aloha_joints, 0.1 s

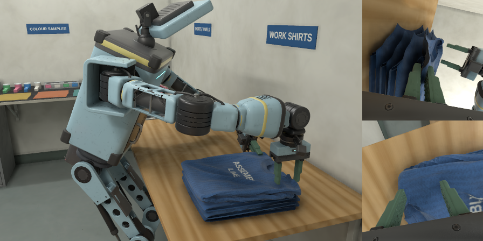R joints 108 38 -89 67 -94 84 -82, 619 -307 107, 1 1 -100, -93 -37 -1, 56. L joints 72 22 -68 88 -103 23 -117, 554 -77 86, 34 -88 -34, 13 -31 94, 8. Torso joints 426. Base. Camera 417 -1240 588, -13 94 -30, 99 14 -1
[1.250, 0.389, -1.186, 1.540, -1.795, 0.405, -2.050, 0.07, 1.879, 0.663, -1.558, 1.176, -1.633, 1.467, -1.433, 0.51, 0.426, 0.000, 0.000, 0.000]

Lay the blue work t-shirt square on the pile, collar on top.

[1.249, 0.388, -1.186, 1.540, -1.796, 0.405, -2.049, 0.08, 1.905, 0.664, -1.549, 1.200, -1.624, 1.499, -1.411, 0.55, 0.426, 0.000, 0.000, 0.000]
